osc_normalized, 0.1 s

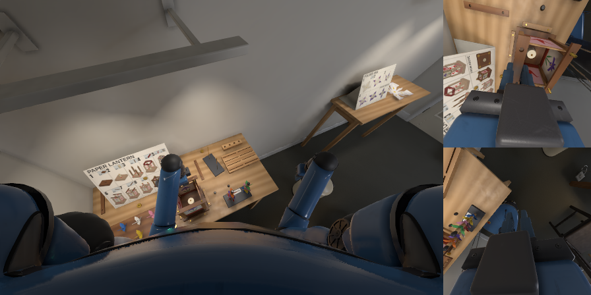R 368 -392 257, 9 -6 -99, -22 -98 3, 18. L 358 190 235, 4 0 -100, -91 -42 -4, 19. Base. Camera 99 0 965, 54 0 -84, 0 -100 0

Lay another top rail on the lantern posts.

[0.000, 0.000, 0.000, 0.000, 0.000, 0.000, 0.63, 0.003, 0.001, -0.012, 0.000, 0.012, 0.003, 1.00, 0.000, 0.000, 0.000]
